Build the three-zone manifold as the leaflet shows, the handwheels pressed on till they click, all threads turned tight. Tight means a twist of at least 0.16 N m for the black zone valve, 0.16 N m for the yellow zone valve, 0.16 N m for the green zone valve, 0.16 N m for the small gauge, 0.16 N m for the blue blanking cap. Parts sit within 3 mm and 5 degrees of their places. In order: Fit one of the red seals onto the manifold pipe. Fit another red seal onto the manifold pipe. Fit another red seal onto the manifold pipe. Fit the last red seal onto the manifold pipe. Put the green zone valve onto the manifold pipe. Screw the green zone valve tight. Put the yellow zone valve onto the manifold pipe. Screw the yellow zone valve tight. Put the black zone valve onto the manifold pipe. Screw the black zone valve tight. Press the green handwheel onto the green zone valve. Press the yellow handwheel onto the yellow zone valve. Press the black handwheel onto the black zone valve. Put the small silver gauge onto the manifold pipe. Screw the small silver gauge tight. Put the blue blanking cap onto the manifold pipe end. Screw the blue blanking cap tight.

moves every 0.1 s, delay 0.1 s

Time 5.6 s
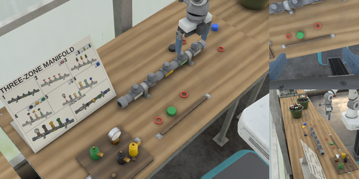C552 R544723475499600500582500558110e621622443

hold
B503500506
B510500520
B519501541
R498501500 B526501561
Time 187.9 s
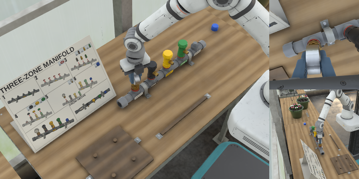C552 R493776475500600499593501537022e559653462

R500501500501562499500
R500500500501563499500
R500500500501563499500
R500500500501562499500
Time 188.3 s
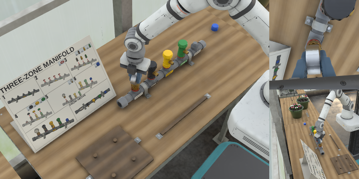C552 R493776475499600499587500451022e559653462

R500500500501561499500
R501500500501561499500
R501500500501558498500
R501500500500538498500
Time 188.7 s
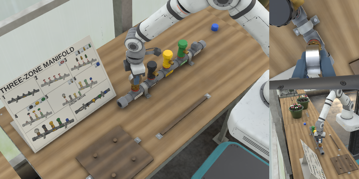C552 R493776475499600500520500402022e559652462

R500500500500515499500
hold
hold
R500500500500500499540
hold
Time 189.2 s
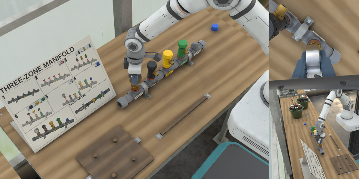C552 R493776475499600500497500400022e559652462

hold
hold
hold
hold
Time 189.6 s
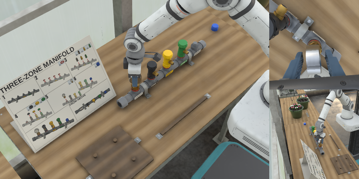C552 R493776476500600500497500400047e559653462

hold
hold
R501499500500496500500
R501499500500477500500
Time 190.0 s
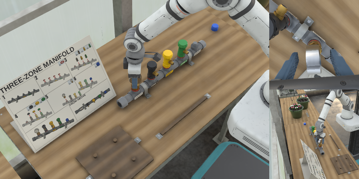C552 R493776475500600500497500400062e559653462

R500499500500455500500
R500499500499443500500
R500500500499441500500
R500500500500441500500
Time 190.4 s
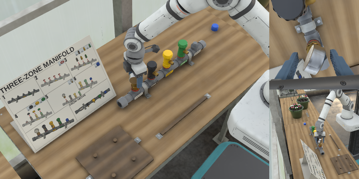C552 R493776475500600500547500412062e559653461

R500500500500441500500
R500499500499441500500
R500499500499440500500
R500500500500440500500
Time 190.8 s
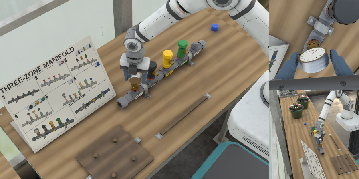C552 R493776476500600500599500487062e559653462

R500500499500441500500
R500500500499441500500
R500500500499441500500
R500500500500441500500
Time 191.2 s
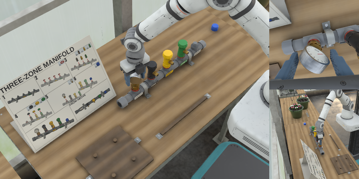C552 R493776476500600500575500566062e559653461

R500500500500440500500
R501499500499440500500
R501500500499441500500
R500500500500441500500
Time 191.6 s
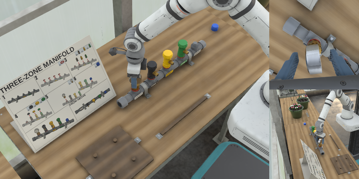C552 R493776476500600500501500600062e559653462

R500500500500441500500
R500499500500441500500
R500499500499441500500
R500500500499440500500
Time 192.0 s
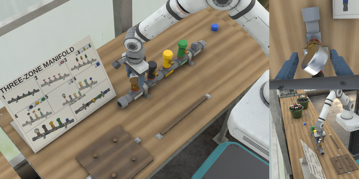C552 R493776476500600500426500567062e559653462

R500500500500440500500
R500500500500441501500
R500499499499441500500
R501500500499441500500
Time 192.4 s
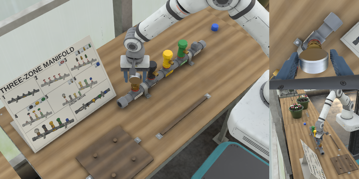C552 R493776475500600500401500489062e559653461

R500500500500440500500
R500500500500440501500
R500499500500445500500
R500500500500465500500
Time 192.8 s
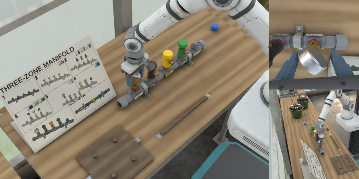C552 R493776475500600500443500418062e559653461

R500500500500486500500
hold
hold
R500500500500500500460
R500500500500500500460
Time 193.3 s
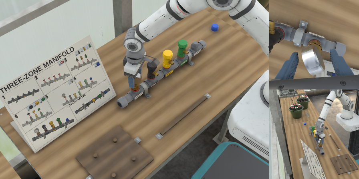C552 R493776475500600500461500408062e559653461

R500500500500500500460
R500499500500500500460
R500499500500500500466
hold
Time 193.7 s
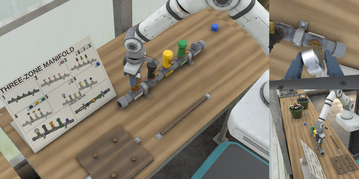C552 R493776476500600500461500408040e559653461

hold
hold
R501500500500504500500
R501500500500523500500
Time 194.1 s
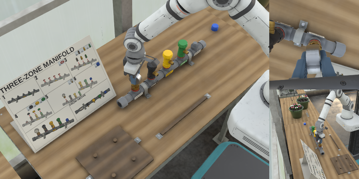C552 R493776476500600500461500408022e559653461

R501500500500545500500
R501500500500557500500
R500500500500559500500
R500500500501559500500
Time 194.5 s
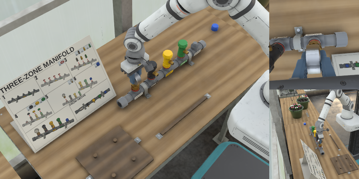C552 R493776476500600500420500440022e559653462

R500500500501560499500
R500500500501560499500
R500500500501559499500
R500500500501559499500
